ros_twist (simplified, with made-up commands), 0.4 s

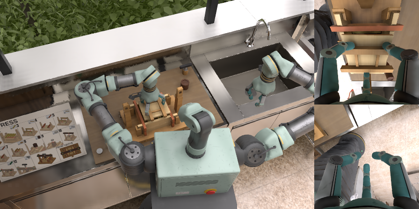R 328 -345 306, -1 0 -100, -60 -80 0, 31, tips 0 -24 146, 20 12 146, -20 11 146. L 423 136 162, -1 1 -100, 71 71 0, 92, tips 0 51 147, 40 -18 146, -59 -34 146. Base. Camera -394 163 1352, 57 -4 -82, -7 -100 0

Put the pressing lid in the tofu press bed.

right_twist: {linear: {x: 0.001, y: 0.001, z: 0.000}, angular: {x: 0.00, y: 0.00, z: 0.00}}
right_gripper: {position: 0.031}
right_thumb: {thumb_x: 0.000, thumb_y: 0.000, thumb_z: 0.000}
right_index: {index_x: 0.000, index_y: 0.000, index_z: 0.000}
right_middle: {middle_x: 0.000, middle_y: 0.000, middle_z: 0.000}
left_twist: {linear: {x: 0.001, y: 0.001, z: 0.001}, angular: {x: -0.01, y: -0.01, z: 0.01}}
left_gripper: {position: 0.078}
left_thumb: {thumb_x: 0.000, thumb_y: 0.002, thumb_z: 0.002}
left_index: {index_x: 0.000, index_y: 0.000, index_z: 0.000}
left_middle: {middle_x: 0.004, middle_y: -0.002, middle_z: 0.000}
cmd_vel: {linear: {x: 0.000, y: 0.000}, angular: {z: 0.000}}
